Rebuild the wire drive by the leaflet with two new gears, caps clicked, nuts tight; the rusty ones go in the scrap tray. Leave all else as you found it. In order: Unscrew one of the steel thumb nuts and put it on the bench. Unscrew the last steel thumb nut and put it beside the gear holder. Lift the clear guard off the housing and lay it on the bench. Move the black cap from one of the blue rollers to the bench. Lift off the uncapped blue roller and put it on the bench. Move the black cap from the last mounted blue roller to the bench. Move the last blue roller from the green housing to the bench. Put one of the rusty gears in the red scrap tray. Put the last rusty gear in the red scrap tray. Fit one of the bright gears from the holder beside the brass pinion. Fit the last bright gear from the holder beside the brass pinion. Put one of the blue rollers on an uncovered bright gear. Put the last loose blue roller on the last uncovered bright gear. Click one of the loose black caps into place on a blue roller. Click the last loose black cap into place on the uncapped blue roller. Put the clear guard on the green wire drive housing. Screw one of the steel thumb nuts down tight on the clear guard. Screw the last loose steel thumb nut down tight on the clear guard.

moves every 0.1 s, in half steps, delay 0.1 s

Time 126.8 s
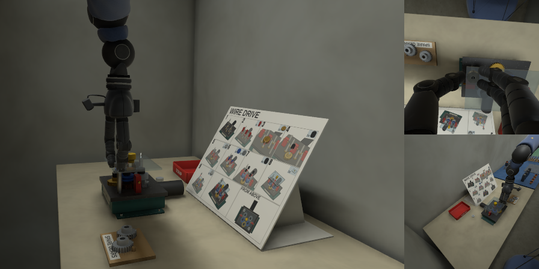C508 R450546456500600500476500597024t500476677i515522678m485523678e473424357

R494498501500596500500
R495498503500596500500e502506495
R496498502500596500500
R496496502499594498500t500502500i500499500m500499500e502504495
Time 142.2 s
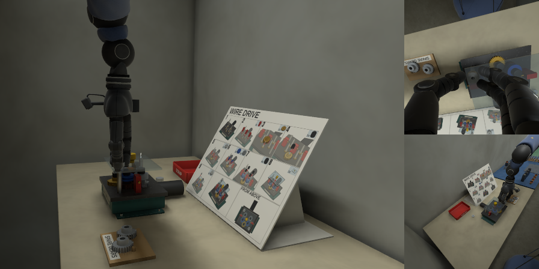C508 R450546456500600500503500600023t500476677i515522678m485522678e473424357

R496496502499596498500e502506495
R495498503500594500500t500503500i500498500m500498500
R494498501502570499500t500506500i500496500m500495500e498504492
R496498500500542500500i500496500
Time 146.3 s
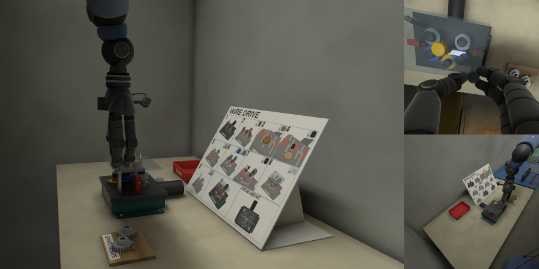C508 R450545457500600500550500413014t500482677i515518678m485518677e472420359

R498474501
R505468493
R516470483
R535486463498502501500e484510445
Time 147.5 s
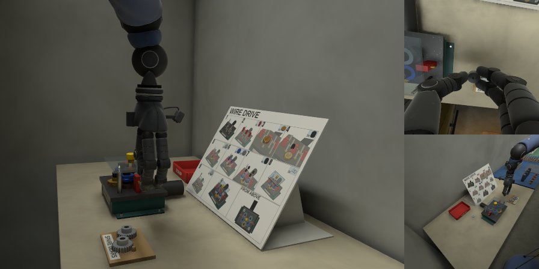C508 R475555432499600500547501412014t500482676i515519677m485519678e465436329

R538572461499502498500e503552471
R523564474499502498500e505542484
R511552487
R501536497
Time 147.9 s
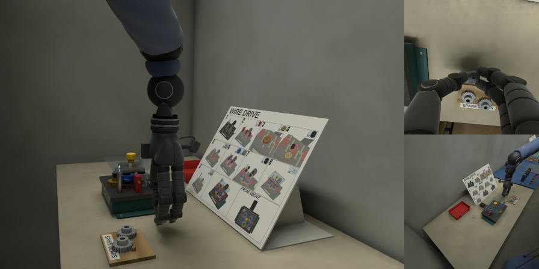C508 R482570424498600500545501411014t500482676i515519677m485519678e467444327

R500522500e506530494
R497510499e502524492
R497502499501502497500e499514494
Re498508492
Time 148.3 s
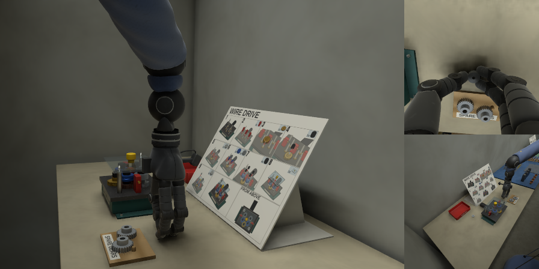C508 R482575424499600500545500411014t500482676i515519677m485519678e467448326

hold
Rt500508497i500493498m500493498
Rt500503499i500498499m500498499
Rt500499500i500501500m500501500
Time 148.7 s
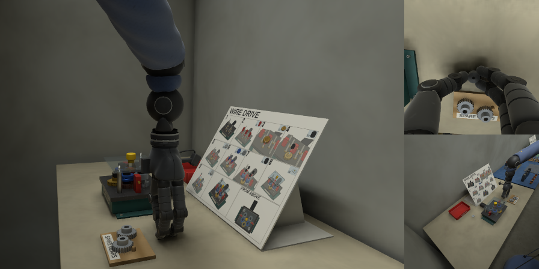C508 R482575424500600500545500411014t500482676i515519677m485519678e467448326

Rt500498500i500502500m500502500
Rt500496500i500503500m500503500
Rt500495500i500504500m500504500
Rt500490500i500507500m500507500
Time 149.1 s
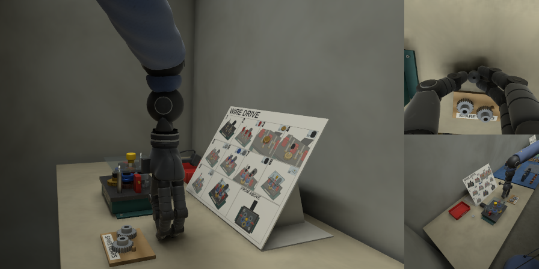C508 R482575424500600500545500410019t500480676i515522678m485521678e467448326

Rt500490500i500505500m500508500
Rt500491501
Rt500494501i500502501m500505501
Rt500499500i500500501m500500501
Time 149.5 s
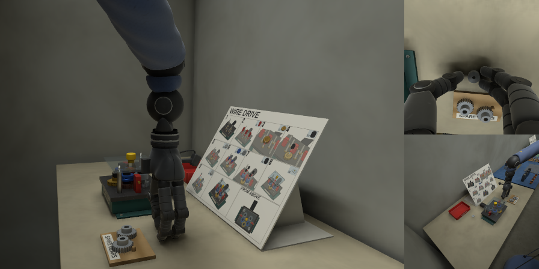C508 R482575424500600500545500410033t500472676i515527677m485527678e467448326

Rt500506499i500496499m500495499
Rt500511497i500493498m500491498
Rt500511497i500492498m500491498
R496494502t500497502i500502501m500502501
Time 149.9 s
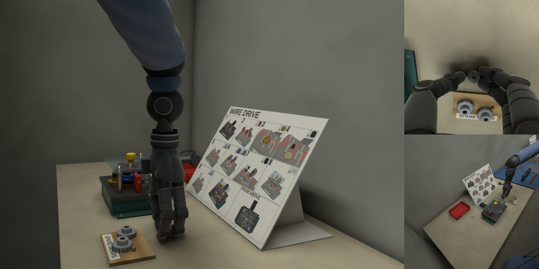C508 R482575424500600500545500411019t500480674i515522676m485521676e468448326

R496476502t500493503
R497456504t500491503i500507502m500506502
R494430510t500496501i500504501
R488412520t500498500i500502500m500502500e488460502
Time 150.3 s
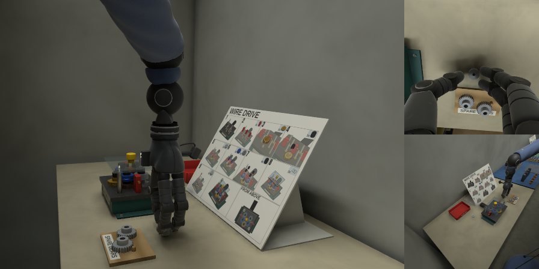C508 R482567425500600500545500411033t500472677i515527678m485526678e466445325

R476406540498502501500e496448522
R467410558e506444545
R458424574498502501500e513444559
R452436584500502500500e515444571
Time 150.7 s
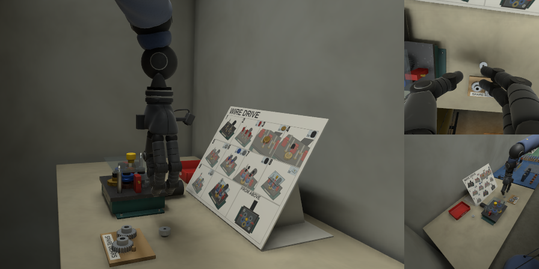C508 R476549436500600500544500410034t500471677i515528678m485527678e466433333

R448448589
R445456593501502502500
R443464598501504502500e520462593
R443472598e518464597
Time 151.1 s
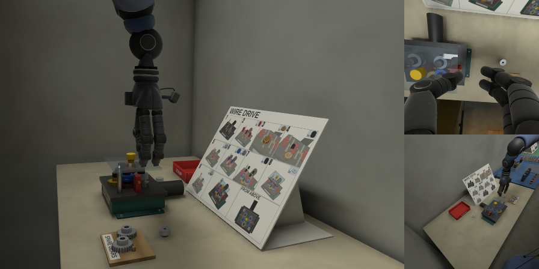C508 R465540455501600500542500409034t500471677i515528678m485527678e471422353

R442478596501502502500e516472598
R445484593e514478594
R456492575501502502500e510486578
R466498556
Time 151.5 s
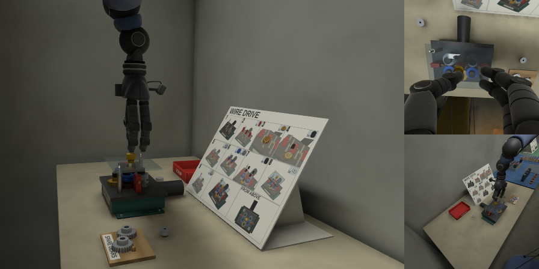C508 R455536474500600499541499409034t500471677i515528678m485527678e473415374

R480504531
R492506511
R496504502
hold
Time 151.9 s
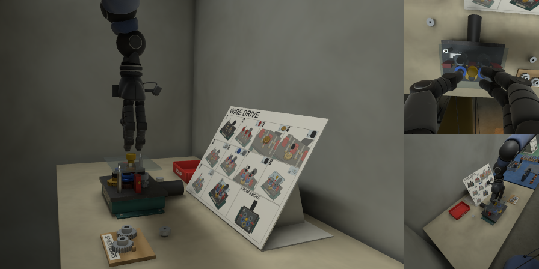C508 R453538478500600500540500408034t500471677i515528678m485527678e474416379

hold
R496512502
R496528502
R496536502
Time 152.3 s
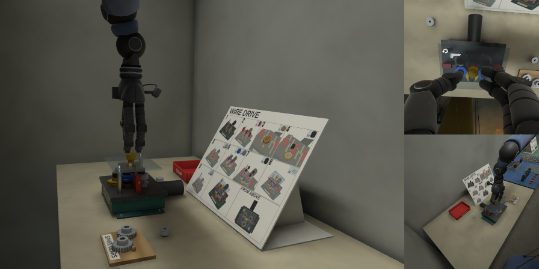C508 R453541478499600500540500408034t500471677i515528678m485527678e476418380

R496534502
R496520500
hold
hold
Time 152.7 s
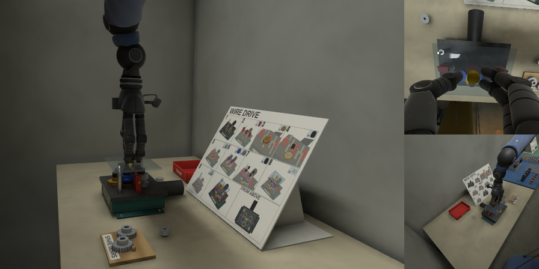C508 R453546478499600500540500408034t500471677i515528678m485527678e477421381

Rt500504500i500496500m500496500
R498498501t500512500i500488500m500488500
Rt500512500i500488500m500488500
Rt500505500i500496500m500497500
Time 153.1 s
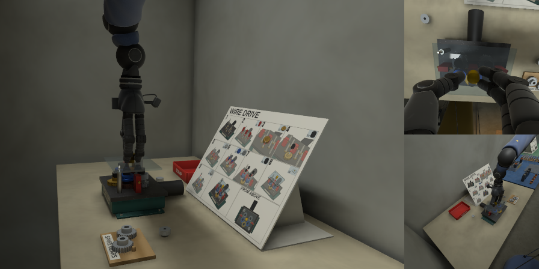C508 R453546478500600500540500408017t500480677i515520678m485519678e477421381

Rt500505497i500496498m500496498
Rt500514493i500489495m500490495
Rt500522489i500482493m500483493
Ri500483493
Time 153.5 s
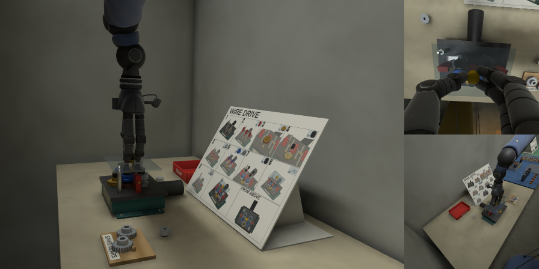C508 R453546478499600500540500408014t500482675i515518678m485518677e477421381

Rt500521491i500482493m500483494
hold
hold
R496484502
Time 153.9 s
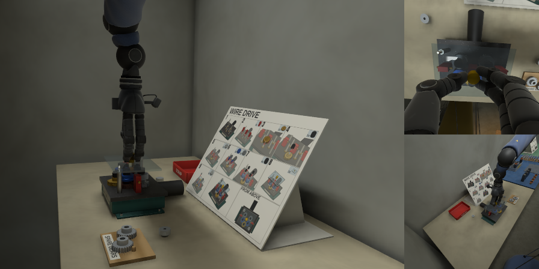C508 R453546478499600500540500408013t500482675i515518678m485517677e477421381

R496470502
R496462502e487478489
R494460510
R484466534
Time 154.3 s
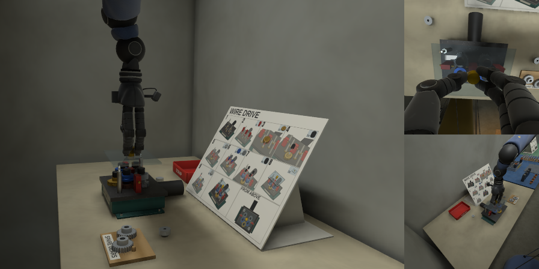C508 R452540478500600500540500408013t500482675i515518678m485517677e476418380

R473478560
R461486584e499486587
R452492598e496486604
R451496603e495494609
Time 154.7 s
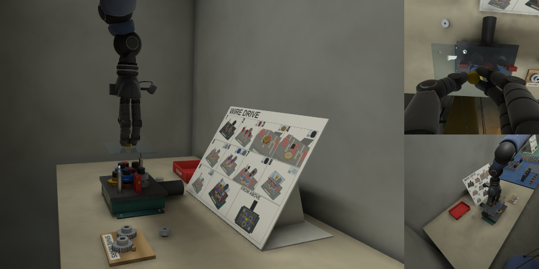C508 R445536495500600500540500408013t500482675i515518678m485517677e474413398

R451500601e494502608
R451506601e492508608
R452512602e490510609
R452520602e487518609
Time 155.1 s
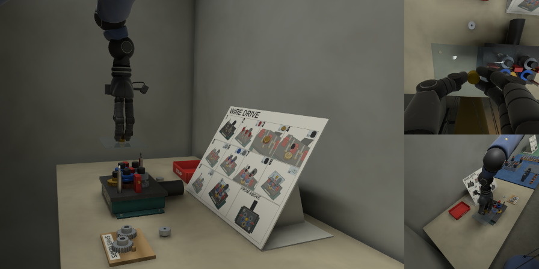C508 R436538516500600499540499408013t500482675i515518678m485517677e472413422

R451524601e484522606
R454530597
R455538594
R458552588
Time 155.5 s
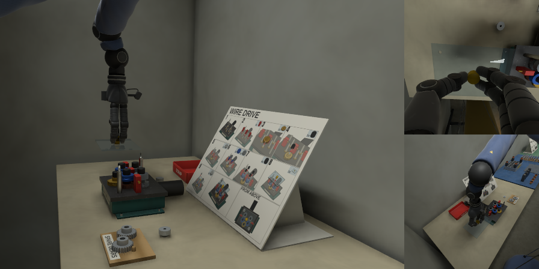C508 R427545537499600499540499408013t500482675i515518678m485517677e468418446

R461564580
R468576567e487556582
R474586553e490560571
R483580532
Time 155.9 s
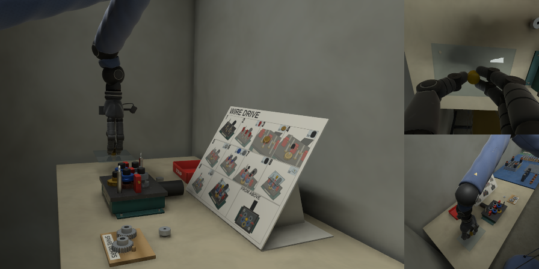C508 R421561552499600499540499408013t500482675i515518678m485517677e464429465

R493564513
R499544503
R500528500
R497512499
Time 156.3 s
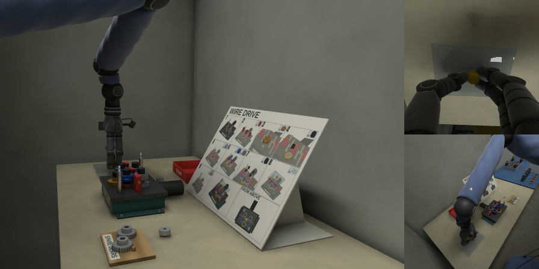C508 R420572554499600499540500408013t500482675i515518677m485517677e465437469

hold
hold
hold
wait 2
R500500500
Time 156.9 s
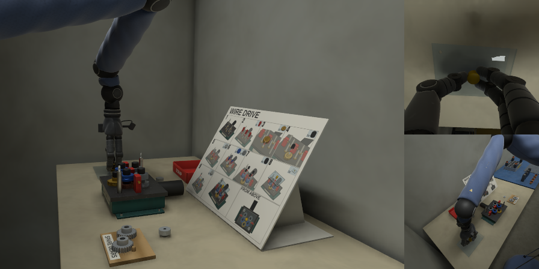C508 R420572554500600500540500408013t500482676i515518677m485517677e465437469

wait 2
Rt500516493i500487495m500488495
Rt500505498i500495499m500496499
Rt500499500i500501500m500501500
Rt500498500i500502500m500502500
Rt500497500i500503500m500503500
Rt500496500i500504500m500504500
Rt500493500i500508500m500508500
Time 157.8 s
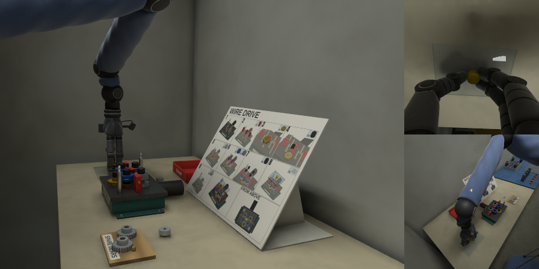C508 R420572554500600500540500408020t500478676i515521678m485520678e466437469

Ri500506500m500507500
hold
hold
R497496499
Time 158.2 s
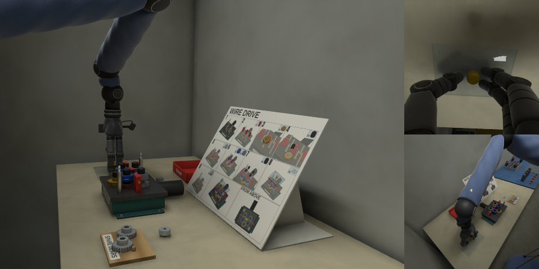C508 R420573554500600500540500408033t500472676i515527678m485527678e466437469

R497482499
R499464498
R502456490500504500500
R507456476499510498500t500503500i500496500m500497500
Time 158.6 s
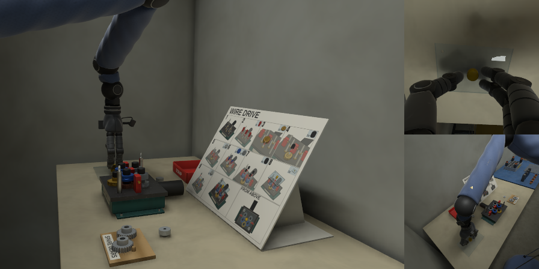C508 R420567553500600500539500408033t500472676i515527678m485527678e466434466

R517458450497518499500m500496500
R527458427497526499500t500504500i500496500m500496500e527470427
R534460410497530499500t500504500i500496500m500496500
R534460403496532500500t500500501i500500501m500500501
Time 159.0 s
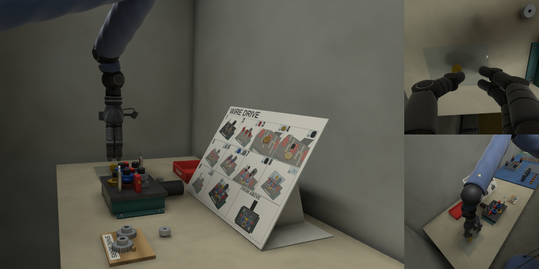C508 R425559541500600499526499403025t500476676i515523678m485524678e469429457

R534462403496532500500t500504499i500496499m500496499
R534464403496532500500t500502500i500498500m500497500
R534466403496532500500t500506498i500495498m500495498e522482400
R536468402494532501500t500500501i500500501m500499501e516480398
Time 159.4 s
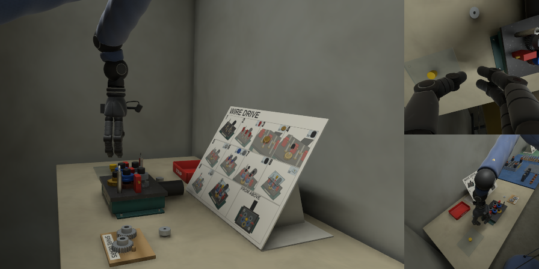C508 R433551518500600498500498400018t500479676i515520677m485520677e476424430

R536468402493532499500t500504499i500497499m500497499
R536472402496532500500t500498501i500502501m500502501
R534474403496532500500i500501501m500501501
R533480408494530501500i500501501e506498400
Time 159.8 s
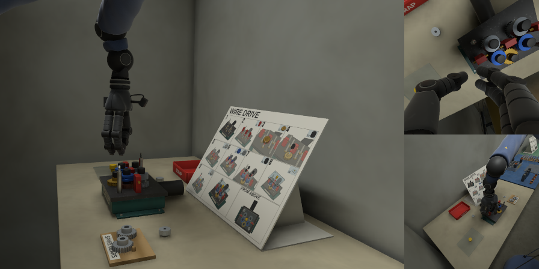C508 R440546499499600496480496402016t500480676i515519678m485519677e478421412

R527490427496524500500e502500419
R518500449496516500500
R509506475496508500500
R501508493497504499500
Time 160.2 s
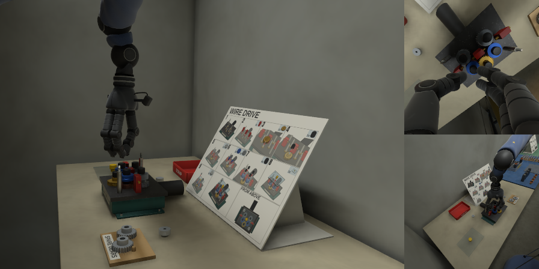C508 R445545485497600494464493407019t500479676i515520678m485520679e479422394

R497504499
hold
hold
hold
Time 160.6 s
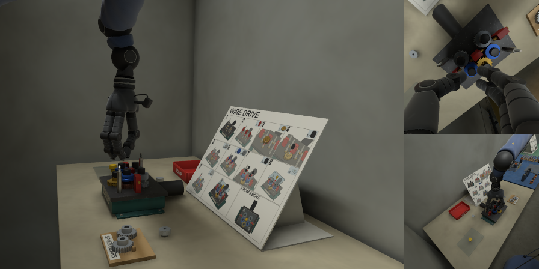C508 R445546484497600494464493407019t500479676i515520678m485520679e479422394

R496508502
R497520504
R497526504
R496524502
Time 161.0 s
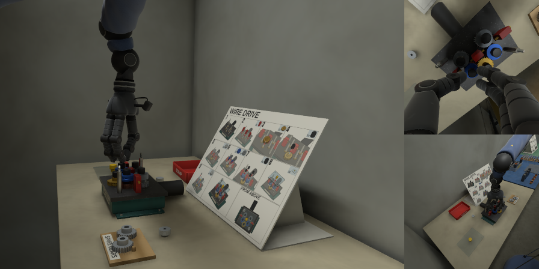C508 R445550485497600493464493407019t500479676i515520678m485520679e481425396

R496518500
R497512499
R498506501
hold
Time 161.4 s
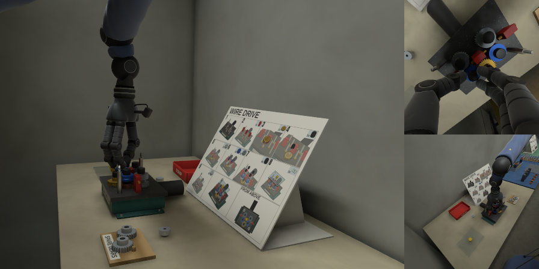C508 R445553484498600493464493407019t500479676i515520678m485520679e482427396

R496498502
Rt500503501m500495500
Rt500504501m500494500
Rt500505500m500498499
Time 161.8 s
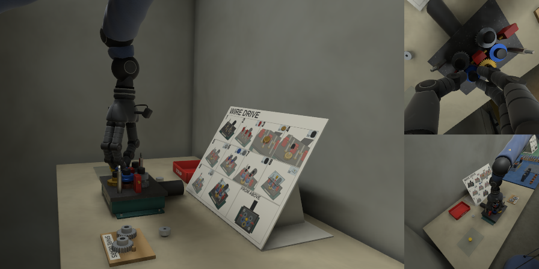C508 R445553485498600494464493407016t500481677i515520678m485519679e482427397

Rt500506500m500499499
Rt500502499i500499499m500496498
Rt500511495i500491497m500488496
Rt500521489i500483493m500480492
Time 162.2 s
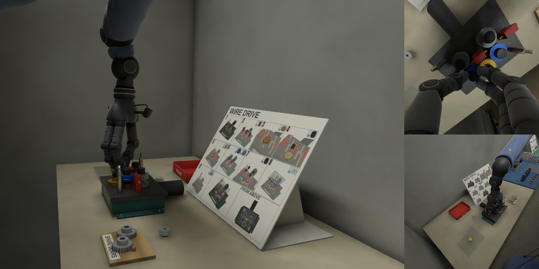C508 R445553485498600494464493407013t500483677i515518677m485519679e482427397

Rt500528485i500479491m500474489
Ri500482493m500473489
Rt500524487i500485494m500475489
Rt500519491i500490496m500479492
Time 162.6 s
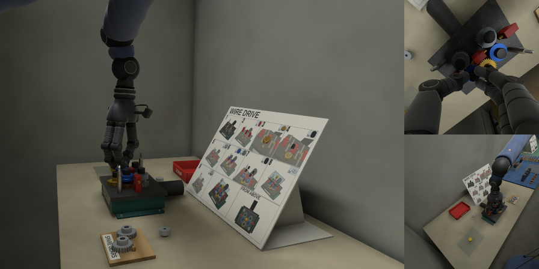C508 R445553485497600493464493407009t500485676i515514676m485518679e482427397

Rm500480492
hold
Rt500521490i500488496m500478491
R497494499t500524488i500486494m500475489
R497488499t500521490i500488496m500477491
R498480501t500524488i500486494m500475489
R498472501t500525487i500485494m500477490e492482489
